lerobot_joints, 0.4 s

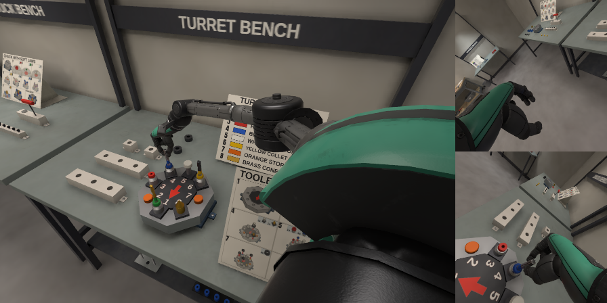R joints 68 48 -80 47 99 -41 -25, 626 -419 174, 0 0 -100, 97 25 0, 1, tips 16 35 124, 16 56 125, 6 45 63, -10 43 56, -22 42 51. L joints 85 87 -66 109 82 -74 23, 455 406 448, -1 0 -100, -100 -1 1, 43, tips 15 -17 125, 24 -76 125, 6 -76 125, -10 -41 66, -22 -39 59. Torso joints 426. Base. Head -51 38. Camera 56 -67 678, 49 -61 -62, -78 -63 0
{"right_j1.pos": 68.4, "right_j2.pos": 48.3, "right_j3.pos": -80.1, "right_j4.pos": 46.9, "right_j5.pos": 98.8, "right_j6.pos": -40.6, "right_j7.pos": -24.7, "right_grip.pos": 1, "right_thumb_x.pos": 15.6, "right_thumb_y.pos": 34.9, "right_thumb_z.pos": 123.8, "right_index_x.pos": 16.3, "right_index_y.pos": 56.3, "right_index_z.pos": 125.1, "right_middle_x.pos": 6.1, "right_middle_y.pos": 45.0, "right_middle_z.pos": 63.0, "right_ring_x.pos": -10.2, "right_ring_y.pos": 42.6, "right_ring_z.pos": 55.5, "right_little_x.pos": -21.7, "right_little_y.pos": 41.5, "right_little_z.pos": 50.6, "left_j1.pos": 85.4, "left_j2.pos": 87.2, "left_j3.pos": -66.2, "left_j4.pos": 108.9, "left_j5.pos": 81.9, "left_j6.pos": -74.3, "left_j7.pos": 22.8, "left_grip.pos": 45, "left_thumb_x.pos": 15.3, "left_thumb_y.pos": -17.4, "left_thumb_z.pos": 124.5, "left_index_x.pos": 23.7, "left_index_y.pos": -75.8, "left_index_z.pos": 125.4, "left_middle_x.pos": 6.4, "left_middle_y.pos": -75.7, "left_middle_z.pos": 125.4, "left_ring_x.pos": -10.1, "left_ring_y.pos": -40.6, "left_ring_z.pos": 66.3, "left_little_x.pos": -21.5, "left_little_y.pos": -38.5, "left_little_z.pos": 59.5, "t1.pos": 426.0, "forward.pos": 0.0, "left.pos": 0.0, "turn_left.pos": 0.0, "pan.pos": -51.2, "tilt.pos": 38.1}

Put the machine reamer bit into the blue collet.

{"right_j1.pos": 68.3, "right_j2.pos": 48.6, "right_j3.pos": -80.1, "right_j4.pos": 47.3, "right_j5.pos": 98.6, "right_j6.pos": -40.5, "right_j7.pos": -24.5, "right_grip.pos": 3, "right_thumb_x.pos": 15.5, "right_thumb_y.pos": 33.6, "right_thumb_z.pos": 123.8, "right_index_x.pos": 16.1, "right_index_y.pos": 58.5, "right_index_z.pos": 125.0, "right_middle_x.pos": 6.0, "right_middle_y.pos": 45.0, "right_middle_z.pos": 63.0, "right_ring_x.pos": -10.3, "right_ring_y.pos": 42.9, "right_ring_z.pos": 55.2, "right_little_x.pos": -21.0, "right_little_y.pos": 40.7, "right_little_z.pos": 51.2, "left_j1.pos": 85.4, "left_j2.pos": 87.3, "left_j3.pos": -66.2, "left_j4.pos": 108.9, "left_j5.pos": 81.9, "left_j6.pos": -74.2, "left_j7.pos": 22.8, "left_grip.pos": 45, "left_thumb_x.pos": 15.3, "left_thumb_y.pos": -17.4, "left_thumb_z.pos": 124.5, "left_index_x.pos": 23.7, "left_index_y.pos": -75.8, "left_index_z.pos": 125.4, "left_middle_x.pos": 6.3, "left_middle_y.pos": -76.1, "left_middle_z.pos": 125.2, "left_ring_x.pos": -10.2, "left_ring_y.pos": -40.7, "left_ring_z.pos": 66.1, "left_little_x.pos": -21.0, "left_little_y.pos": -38.6, "left_little_z.pos": 59.2, "t1.pos": 426.0, "forward.pos": -0.1, "left.pos": 0.0, "turn_left.pos": 0.0, "pan.pos": -51.2, "tilt.pos": 38.1}
